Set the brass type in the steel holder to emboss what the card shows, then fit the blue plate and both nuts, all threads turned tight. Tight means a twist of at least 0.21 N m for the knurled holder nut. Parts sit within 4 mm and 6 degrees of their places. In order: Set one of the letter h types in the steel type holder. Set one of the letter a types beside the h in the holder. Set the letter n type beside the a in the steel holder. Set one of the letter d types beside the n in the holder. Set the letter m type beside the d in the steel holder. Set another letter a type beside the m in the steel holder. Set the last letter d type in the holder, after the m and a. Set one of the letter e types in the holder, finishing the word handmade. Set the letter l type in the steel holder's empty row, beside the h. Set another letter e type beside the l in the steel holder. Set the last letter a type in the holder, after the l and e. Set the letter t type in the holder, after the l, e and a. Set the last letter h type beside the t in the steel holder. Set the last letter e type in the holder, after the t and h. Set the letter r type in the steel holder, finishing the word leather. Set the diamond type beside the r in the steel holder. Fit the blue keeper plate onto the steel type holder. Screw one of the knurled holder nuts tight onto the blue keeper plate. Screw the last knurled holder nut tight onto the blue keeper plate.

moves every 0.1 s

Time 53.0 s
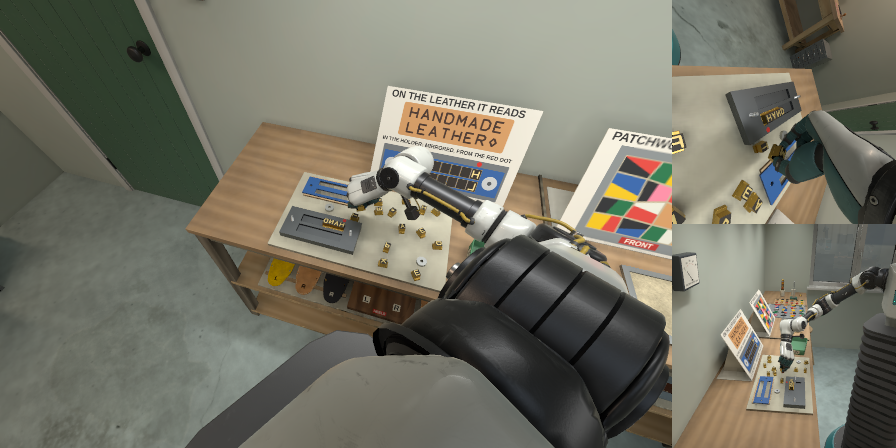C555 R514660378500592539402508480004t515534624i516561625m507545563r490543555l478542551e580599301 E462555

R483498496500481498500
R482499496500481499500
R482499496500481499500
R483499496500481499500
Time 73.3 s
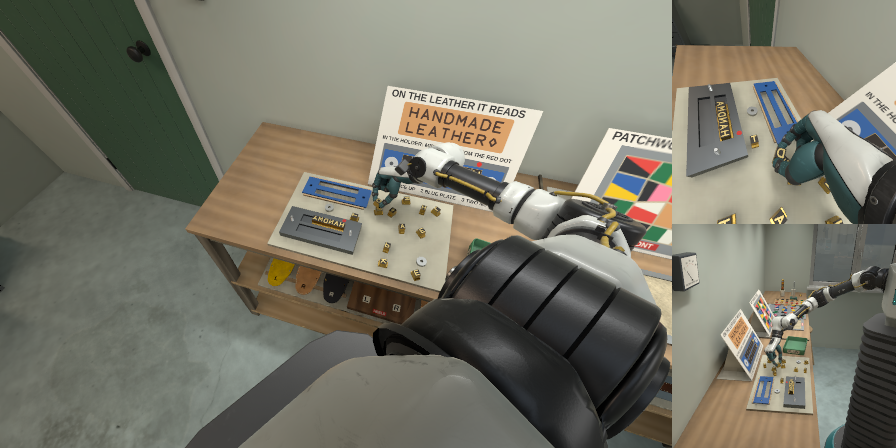C555 R526659382471592475452508587005t515532624i517560625m507545562r490542556l478542551e586589304 E462555

R461500500499521499500
R460500498499520499500
R460500497499520499500
R458500495499520500500t503518494r500501500
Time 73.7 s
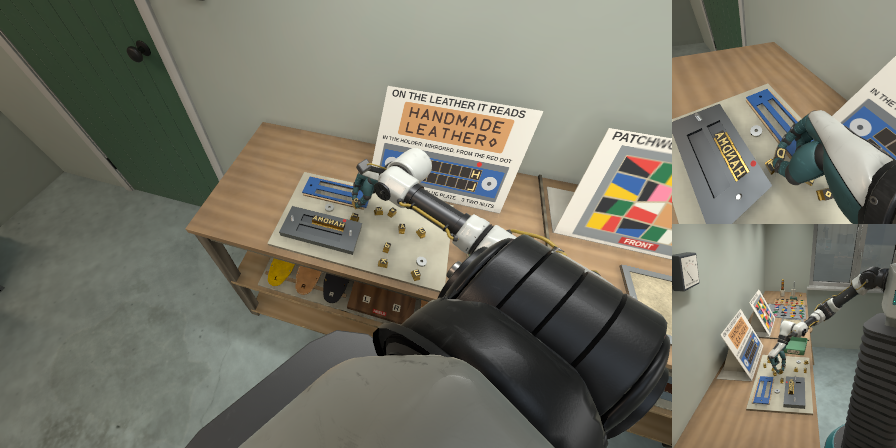C555 R510660382465592482479511597005t515532624i517560625m507545562r490542556l478542551e574607297 E462555

R457500493499520500500
R457500492499520499500
R457500491499520499500
R458502490498519500500
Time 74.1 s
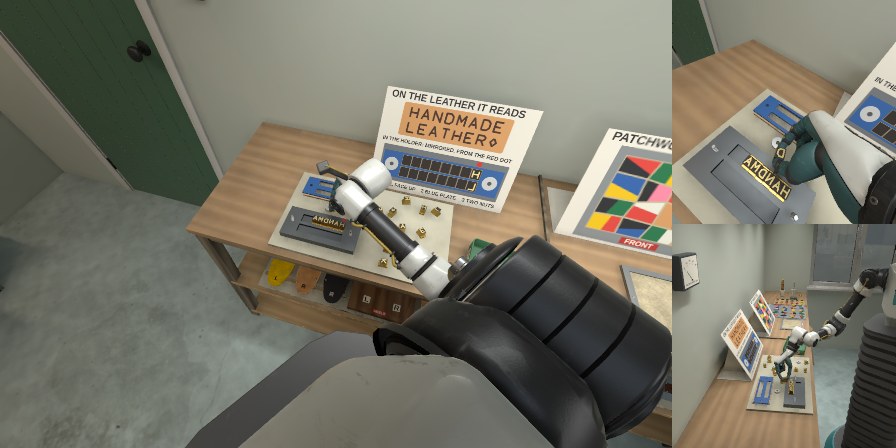C555 R493660380462592491507512599005t515533624i517560625m507545562r490543556l478542551e550622289 E462555

R462504490498517500500
R469506491499514499500
R477506493500510499500
R487504496500505500500
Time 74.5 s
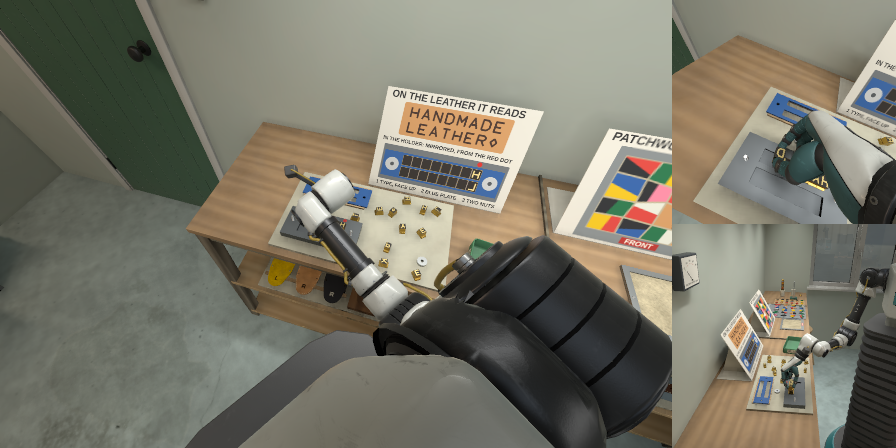C555 R481663377461592497526514595005t515533624i517560625m507545562r490543556l478542551e530627283 E462555

R496501498500502500500
R500499499t504518494
hold
hold
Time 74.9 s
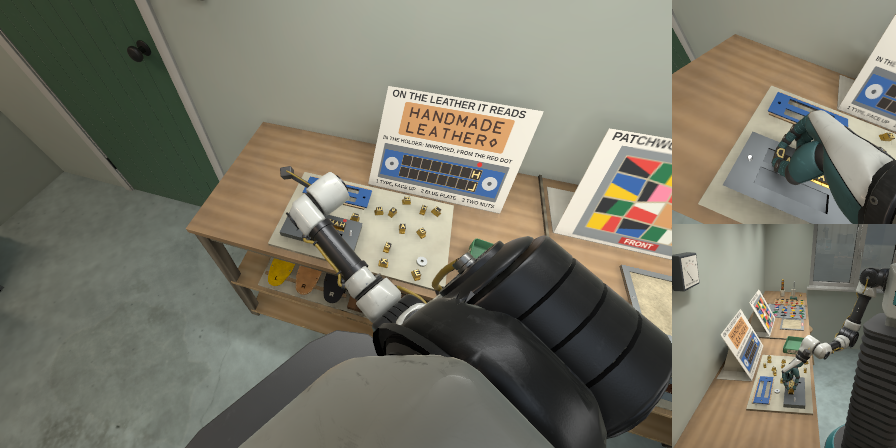C555 R479664377460592498529514595005t516533624i517560625m507545562r490543556l478542551e528627283 E462555

R500502498500503499500
R500507497500505498500
R500509497
R501508498
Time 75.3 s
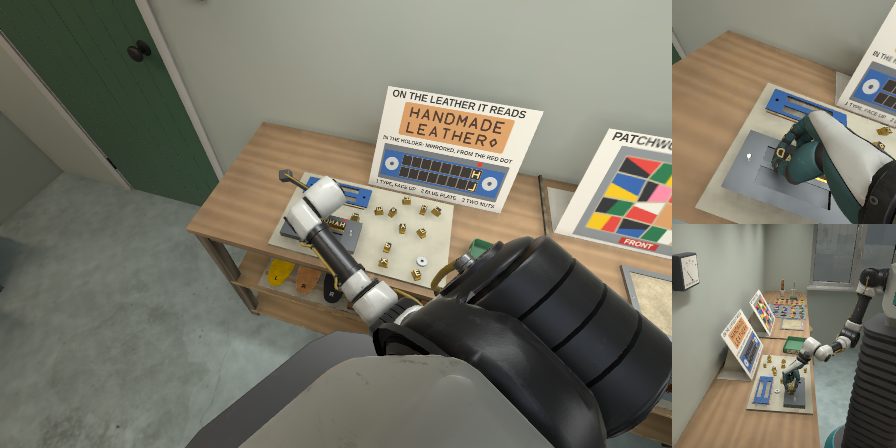C555 R479666376462592500533514593005t517533624i517560625m507545562r490543556l478542551e527627282 E462555

R501506499
R501505500
R501502501
R500500502501501500500
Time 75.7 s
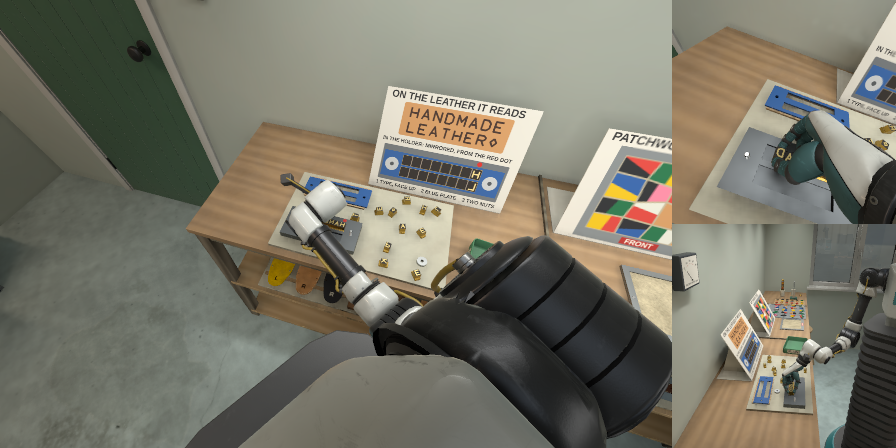C555 R480669376462593500534514593005t517533624i517560625m507545562r490543556l478542551e527627282 E462555

R499500500505501498500
R499501497509500497500
R500503495510500497500
R500503496508500498500
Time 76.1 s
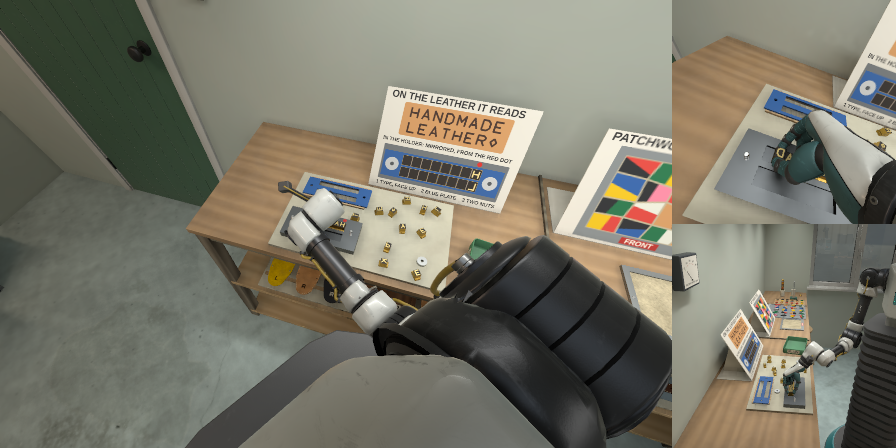C555 R480670376465593509534504594005t517533624i517560625m507545562r490543556l478542551e527628278 E462555

R500502497505500499500
hold
R500499498
hold
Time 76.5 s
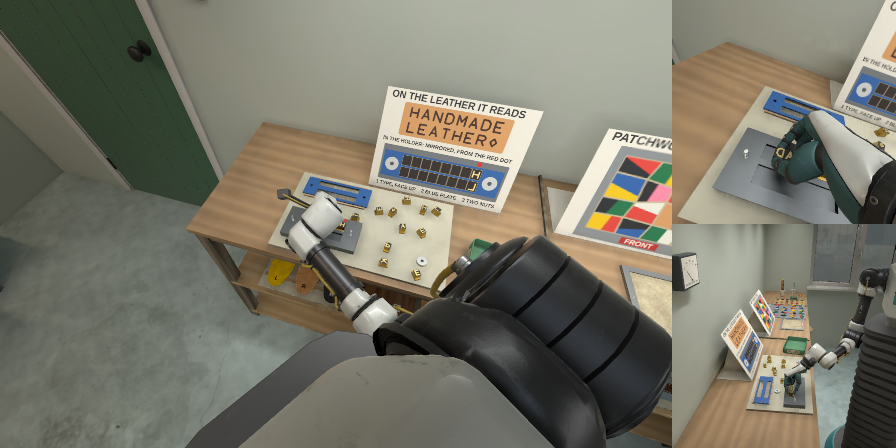C555 R480670376466593513534499594005t517533624i517560625m507545562r490543556l478542551e527629275 E462555

hold
Rt501513496i501487496
R500498499t500505499i500496499
R500497499t500499500i500501500
R500495499t500497500i500503500
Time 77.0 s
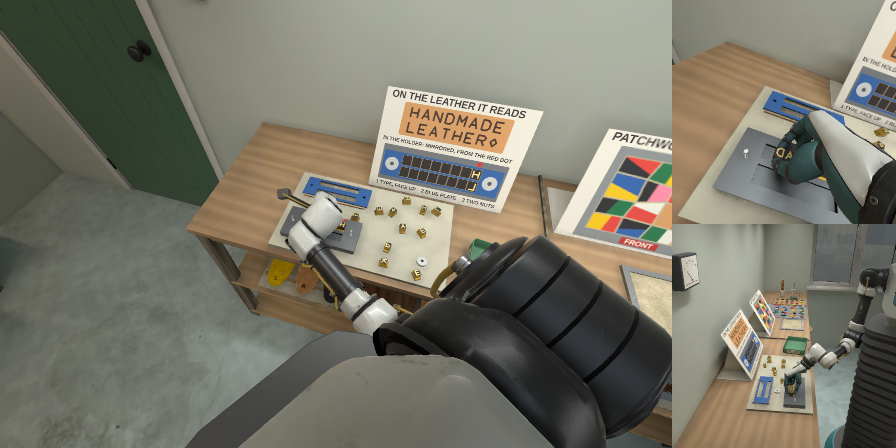C555 R480670376466593513534500594007t517531624i517562626m507545562r490543556l478542551e527629275 E462555

R500488499
R501483499500500499500t501500500i500499500
R507481498499498497500t500497500i500504500m500499503r500499502l500499501
R516482498498495494500t499496500i499504500m500499506r500500504l500500503
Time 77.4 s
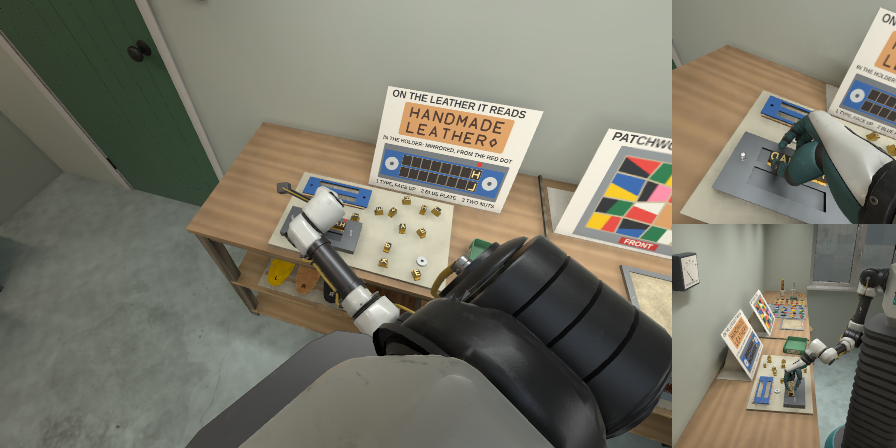C555 R481665376467594512534500594010t517530624i517563626m507545563r490543557l478542551e528629276 E462555

R526487497497492491500r500499504l500499504
R533493495496490488500i499502500m500500506r500499503l501497504
R538496494496488486500t499499501i499501500m500500506r500497504l501498505
R539496494497488486500m500500502r500498504
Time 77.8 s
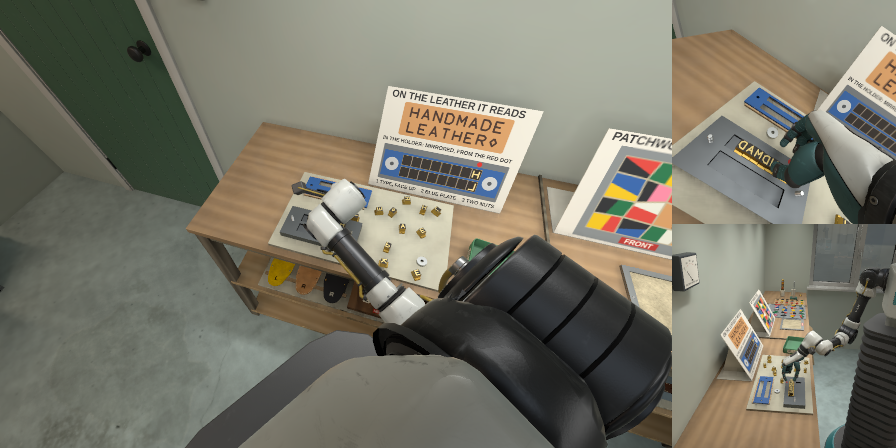C555 R497662373483599503518500598015t516526624i516568626m507544572r490540563l479539558e539628278 E462555

R540496493498488485500t499500500m499500502
R540497493498488485500r500500502l500500501
R540498493499487485500m500500502r500500502
R540498493499487485500
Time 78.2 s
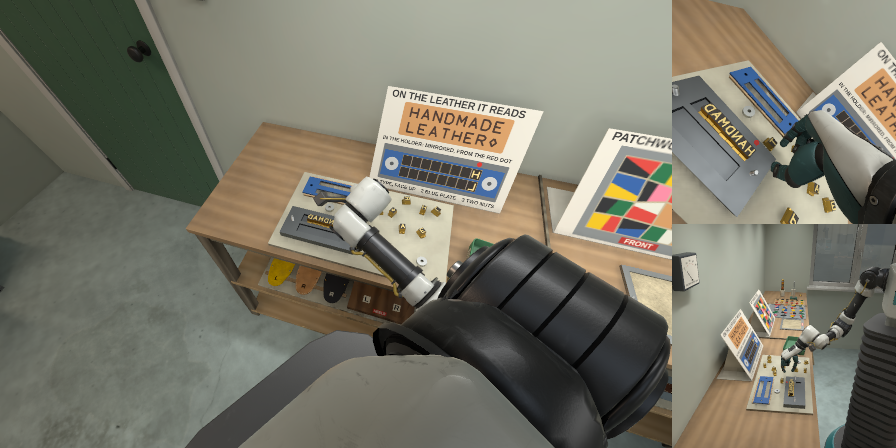C555 R515661371504600500500500600015t515526624i515568626m506544573r490540566l478539559e555624280 E462555

R540499493500488485500m500500501
R540499493501488485500
R539500492502488485500
R540500492502488485500
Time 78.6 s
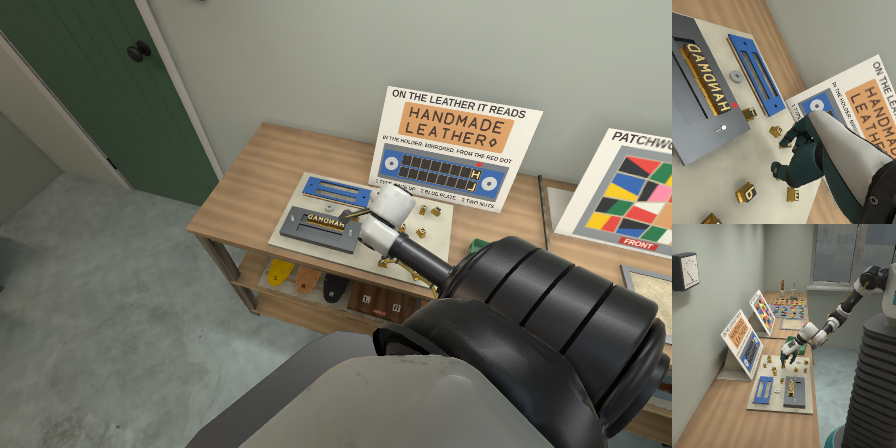C555 R532662368525597504483500599015t515526624i515568626m506544574r490540566l478539559e572616279 E462555

R540501492503488485500
R540502492504488485500
R538502493504488486500
R534502494504489488500
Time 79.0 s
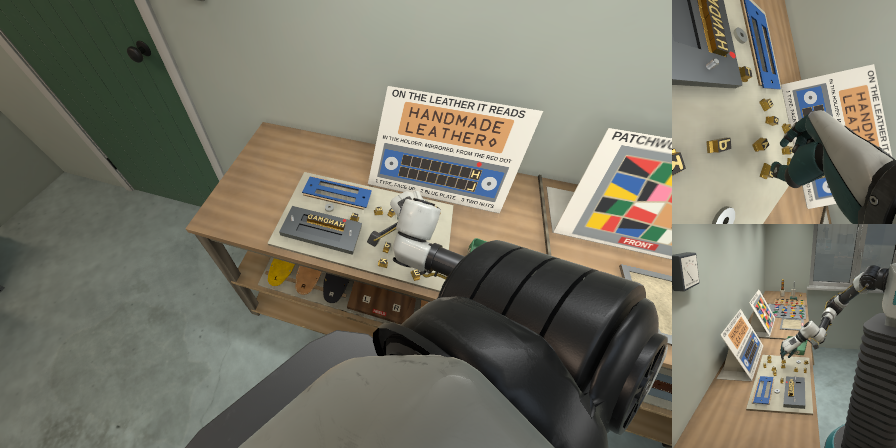C555 R549662366542589515466500594015t515526624i515568626m506544574r490540566l478539559e589602278 E462555

R528504494503491490500
R520505495503494493500
R510503498502497496500
hold
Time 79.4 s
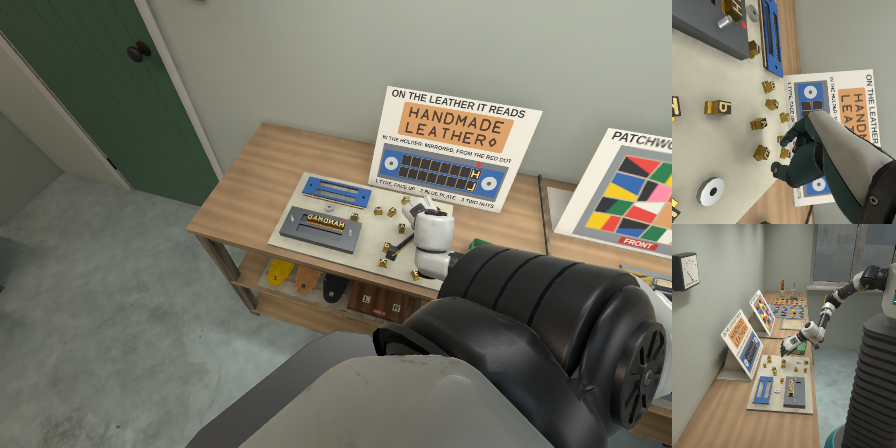C555 R556664364548585522459499591015t515526624i515568626m506544574r490540566l478539559e596594278 E462555

hold
hold
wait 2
R499500501
hold
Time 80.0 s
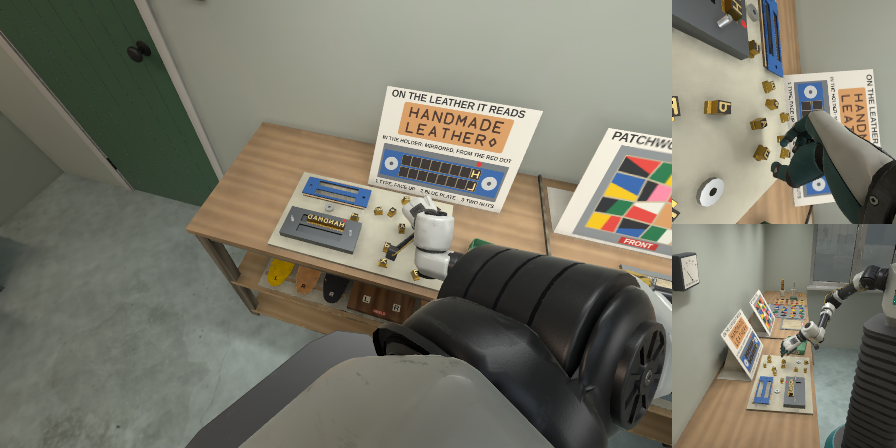C555 R557664365548585522459500591015t515526624i515568626m506544574r490540566l478539559e596594278 E462555

hold
hold
R501505502
R503511504500499499500
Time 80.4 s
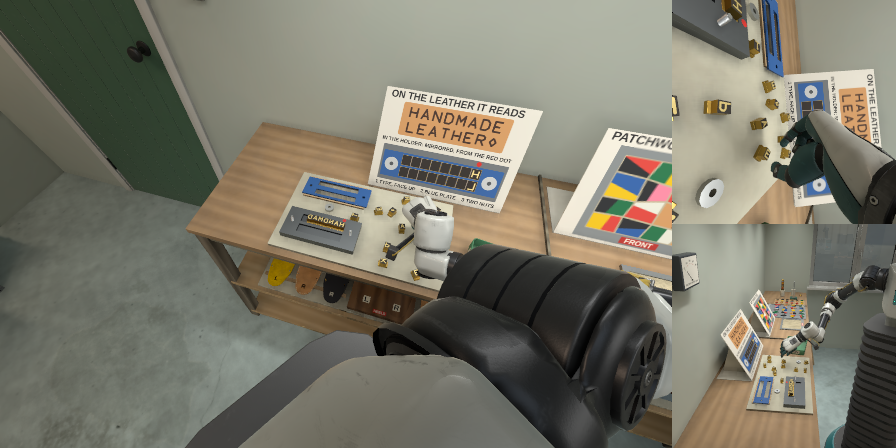C555 R557665365548585522459500591015t515526624i515568626m506544574r490540566l478539559e595595278 E462555

R503516504
R502516503t500504500i500494500
R500513501
R499510500t500504500i500494500
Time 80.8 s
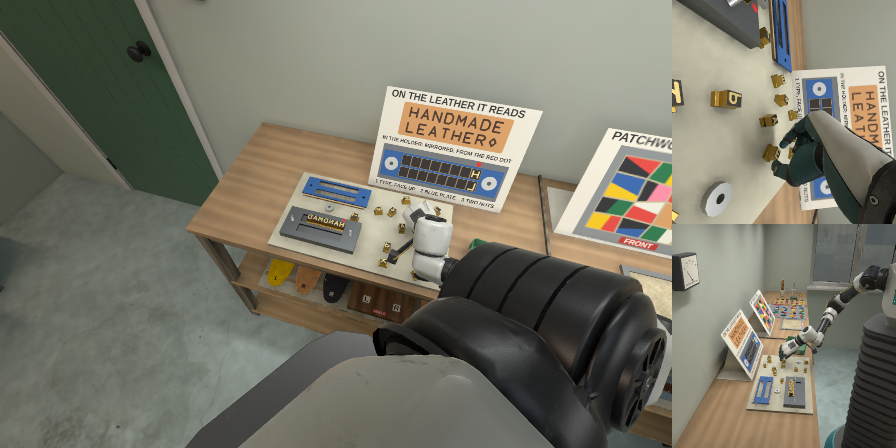C555 R558672366549585522459500591010t515529624i515564626m506544574r490540566l478539559e591601274 E462555

R499505500t500504500i500496500
R499502500
Ri501495498
Rt501509497i502488496m500500498r500501498l501500499
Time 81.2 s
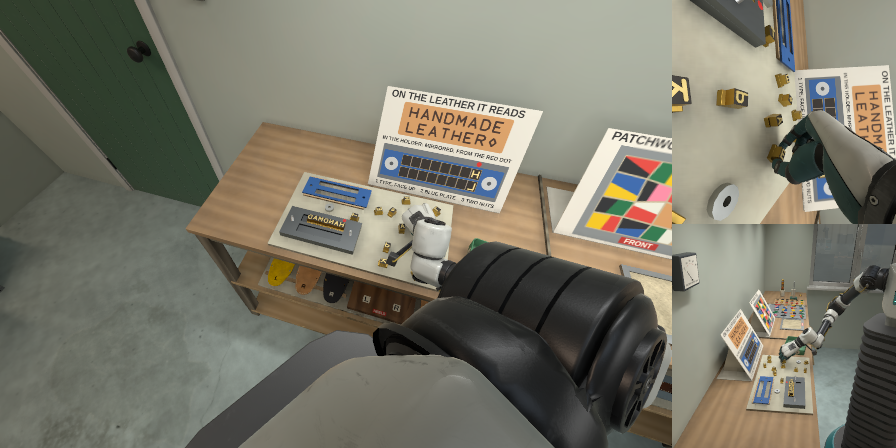C555 R558674366549584522458500591007t515531625i515561626m506544574r490540566l478539559e589603274 E462555

R499498500t502516495i503483494m500500497r500500497l501500497
R499497500t502517494i503483494m500500497r500500497
R499493500t502518494i503482493m500500497r500500497l501500497
R499488500m500500497r500500497
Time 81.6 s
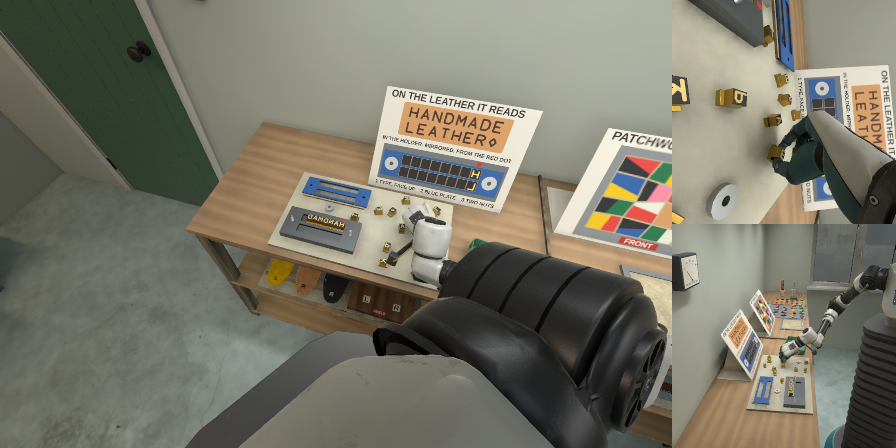C555 R558673366548585522459500591005t515532624i516559625m506544571r490540562l479539556e590602274 E462555

R499482500i502483493m500500497r500500497l501501498
R498478501t501516495m500500497r500500497l500500498
R494478501499496500500i503484494m500500497l500500498
R489479501499492500500t502515495i503485495m500500497r500501497l500500498
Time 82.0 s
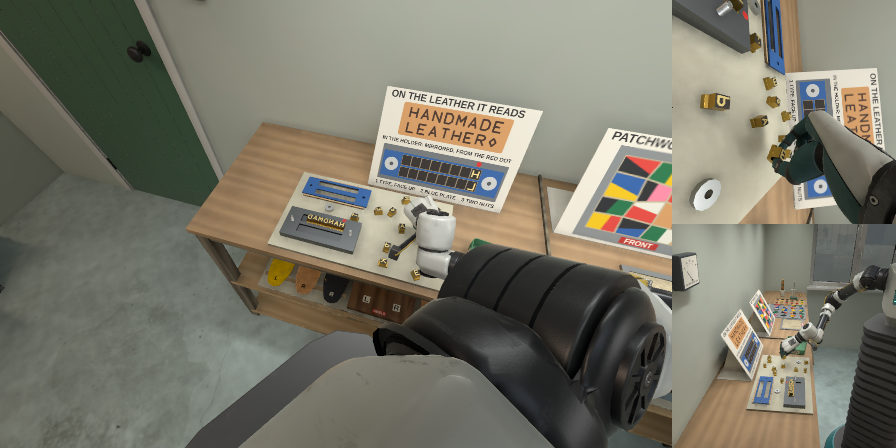C555 R558665366548585523457500590005t515531624i516559625m506544567r490540559l479539553e596593279 E462555

R484484501499488500500
R480489501499485499500t502514496i502486495m500500497l500501499
R478494501499482499500t501513496i501486495m500501498r499501499
R476495502499481499500t501511496i501487495m500501498l500501499
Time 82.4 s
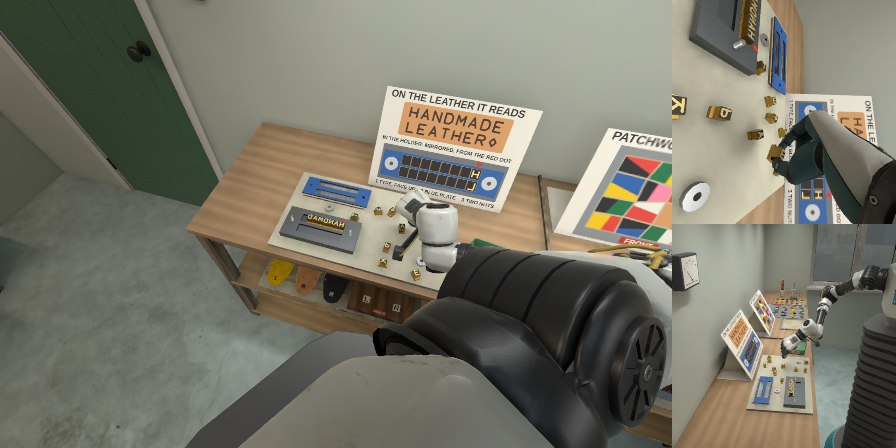C555 R551661367543585531439502579005t516532624i516559625m506545563r490541557l479540552e599586284 E462555

R476497502499481499500t501511497i501488496r499501499l500501499
R476498503500481500500t501510497i502489496r500502499
R477498503500481500500t502515495i503486495l500501500
R477498502499481499500t502516495
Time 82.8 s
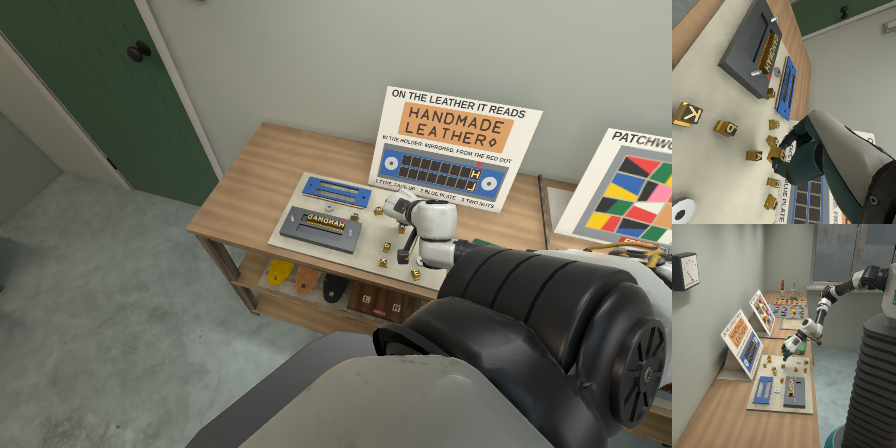C555 R541660368534584541420503560006t515531624i516559625m506545563r490543556l478541551e598587285 E462555

R476498502499481499500t502518494i502483494
R476498502499481499500t502518494i502482493
R477498502499481499500
R477498503499481499500t502517495i503483494
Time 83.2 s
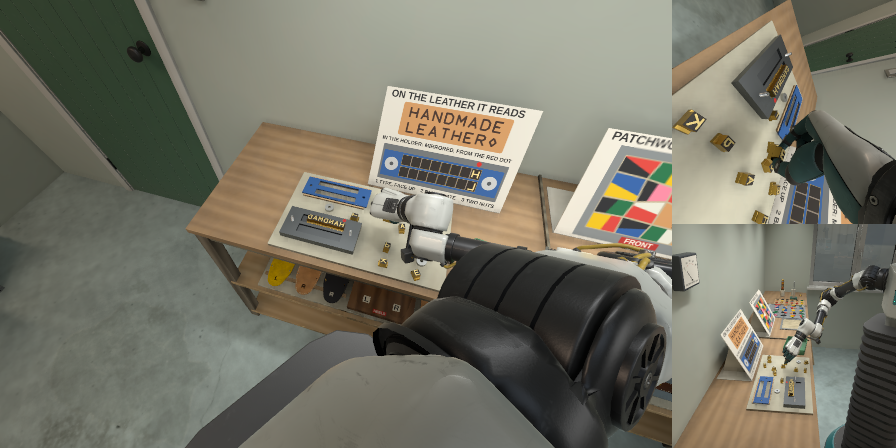C555 R532660369523585548407505537005t516532624i516559625m506545562r490543556l478542551e596590286 E462555

R477498503500481499500
R477498503500480499500t502515495i502485494
R477498502500480499500t502513496i502486495
R477498502500481499500t501511497i502489496
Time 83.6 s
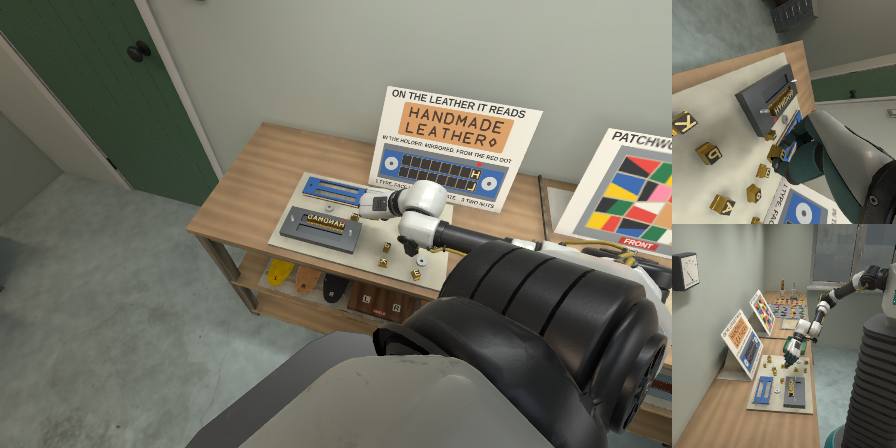C555 R522660371511584553401506510006t516531624i516559625m506545562r490543556l478542551e593593289 E462555

R477499502500481499500t501510497
R478499503500481499500
R477498503500480499500
R477498503500480499500t501513496i502488496
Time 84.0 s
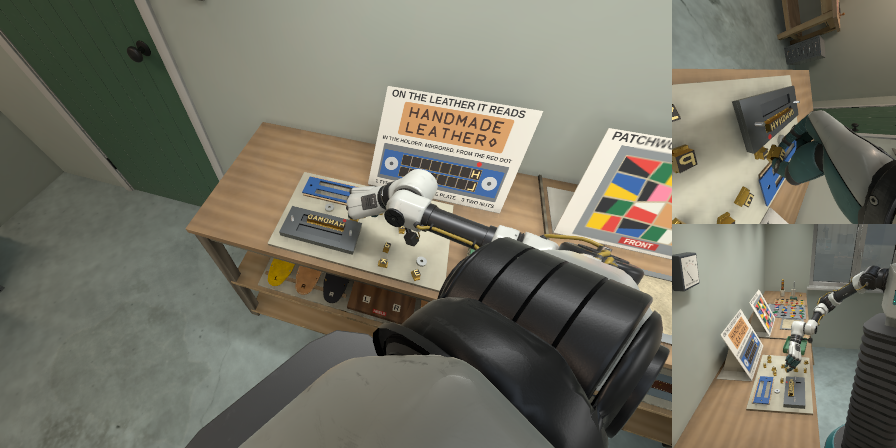C555 R513660372497584554402508483006t516531624i516559625m506545562r490543556l478542551e587598293 E462555

R477499503500481499500t501515495i502486495
R477499503500481499500t501516495i502485494
R477499502500481498500i502484494
R477499503500480498500t501516495
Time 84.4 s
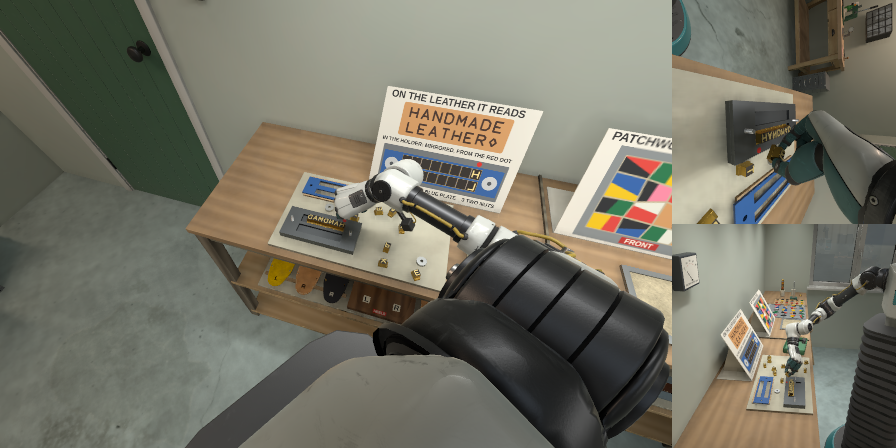C555 R503660373484584552410510457006t516531624i516559625m506545562r490543556l478542551e577604297 E462555

R478499503500481499500t502517495
R477499503500481499500
R478499503501481499500
R477499503501481499500t502515495
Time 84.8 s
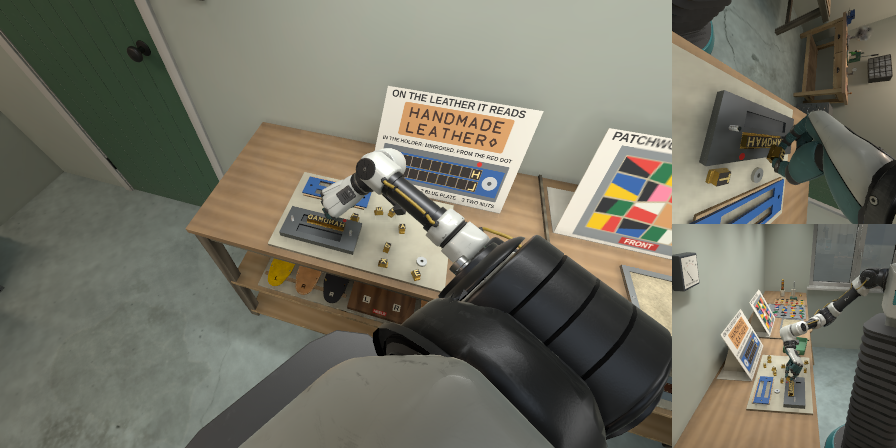C555 R494660374472584546425511435005t516532624i516559625m506545562r490543556l478542551e564611302 E462555

R477499503501481499500i502486495
R477499503501481499500t501513496
R477499504501481499500i502487495
R477500504500481499500i501487496
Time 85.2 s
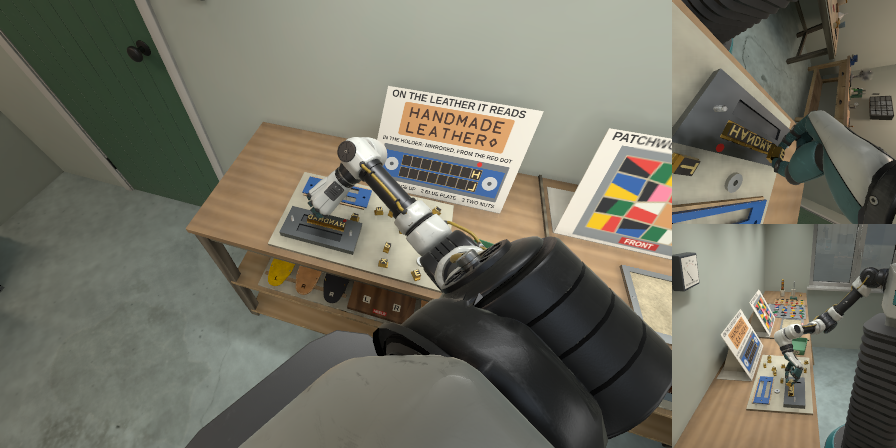C555 R484661376461584538446513417006t516532624i516559625m506545562r490543556l478542551e547613308 E462555

R479501503500482499500t501512497
R481502502501484499500
R485504502501487499500t501511497i502488496
R488505501501490500500t501509498i502491497
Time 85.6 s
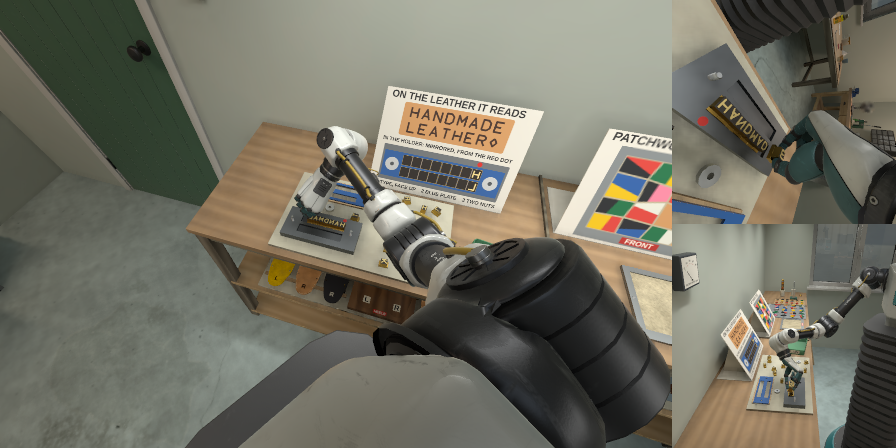C555 R477662377454584529466514407006t516531624i516559626m506545562r490543556l478542551e532611313 E462555

R494503499t500507498i501493498
R498500498t500505498i501494498m500500501r500500501
Rt500505499i500495499m500499502r500499502l501499501
R500498499t500505499m500499503r500499502l501499502
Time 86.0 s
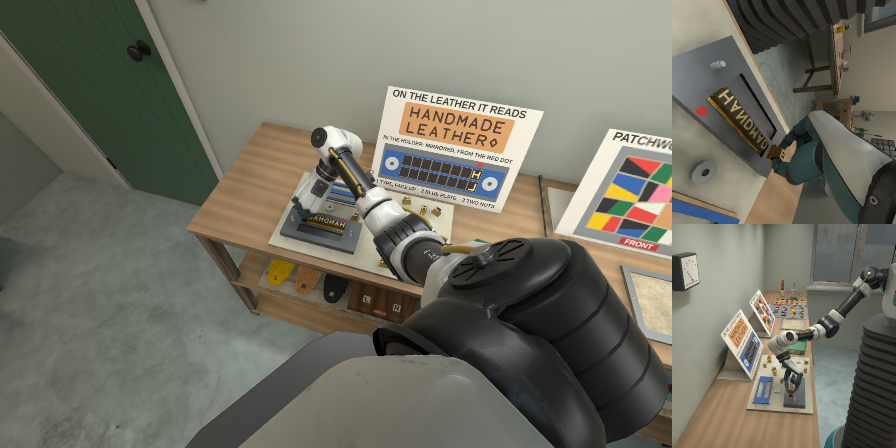C555 R475664377452584527471514405007t516531624i516560626m506545563r490543556l478542551e529611314 E462555

Rt500509498i501491497
R500500499499499500500m500501500r500500499l500501500
R500504499498498502500t500506499i501494498m500500499l500500499
R501507499498498503500t500505499m500500501r499500500l501500500
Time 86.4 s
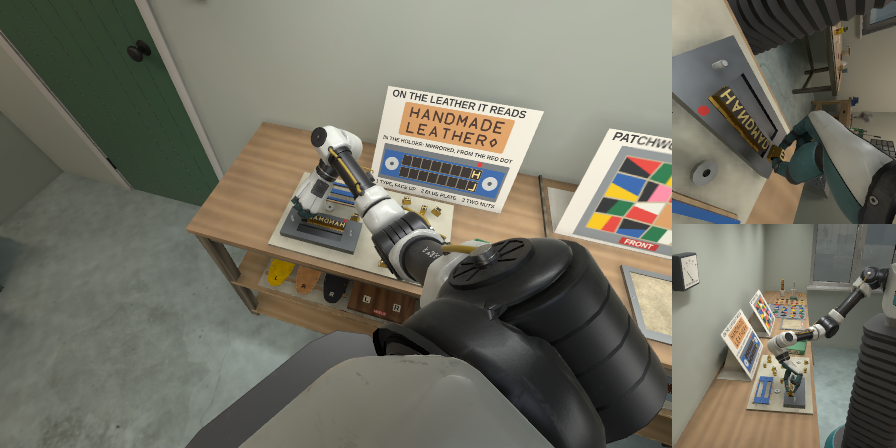C555 R475665377451584525472512405006t516531624i516559626m507545564r490542557l478541552e528610315 E462555

R502508498t500506498m500500501r500500501l500500501
R502507498l500500501
R501505498t500505499i500495499
R500503497t500508498i501492498
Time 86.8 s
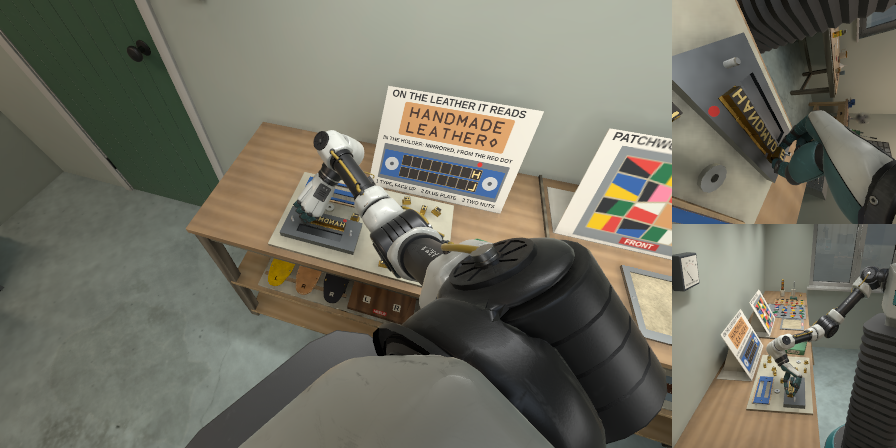C555 R476668377450583524472511405006t516531624i515560626m507545565r490542558l478541553e527609316 E462555

R499500496t501511497i502489496m500500499r500500499l500500499
R499500497498500501500t501509498i502491497r500501498
R501500500493500502500t501507498i501493498m500500499
R502502502491500503500t501508498
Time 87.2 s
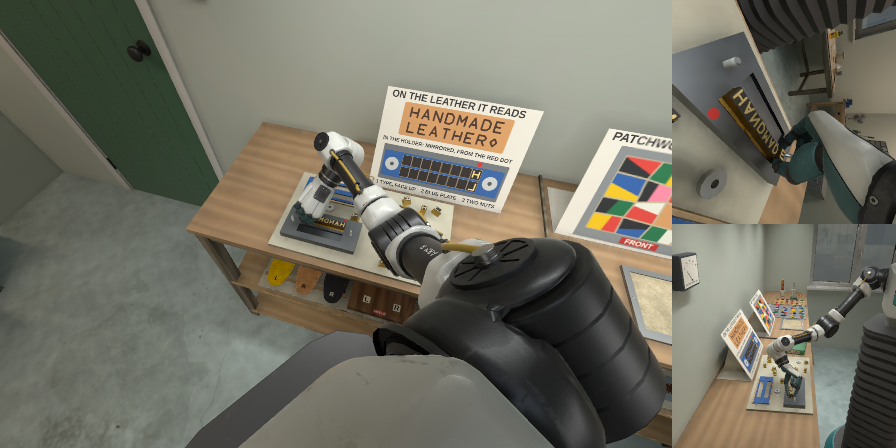C555 R475670376448583521472507404006t516531624i516559626m507545564r490543557l478541552e526608317 E462555

R501502503491500503500i501492497m500500499
R500501501494500502500
Rt500505499i501493498
Rt501508498i502489497
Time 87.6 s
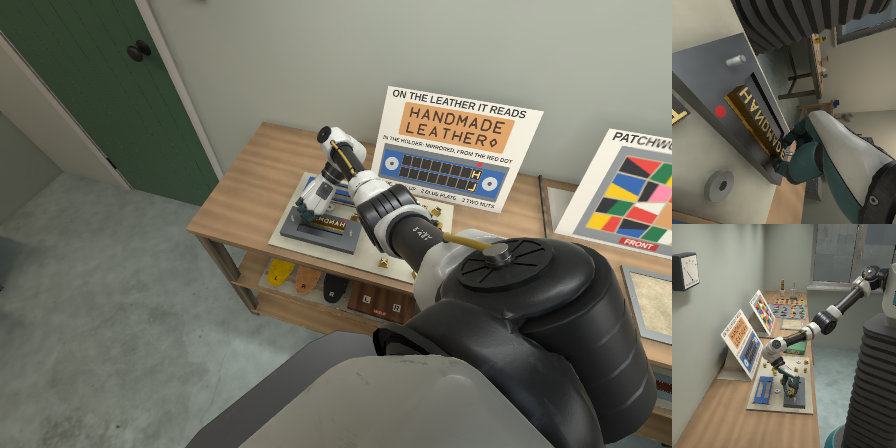C555 R476670377446583513472497404006t515532624i516561626m507545564r490543557l478541552e521601323 E462555

Rt501512496i502485495
Rt502512496
Rt502511497i502487496l501501499
R501499498t502510497i502488496m500500499
hold
